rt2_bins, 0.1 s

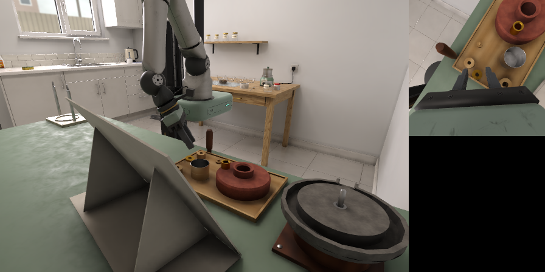R 280 -339 79, 40 29 -87, 58 -81 0, 41. Base. Camera 737 -872 374, -56 75 -36, 80 60 0

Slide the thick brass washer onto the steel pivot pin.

0 128 128 126 128 130 128 160 128 128 128
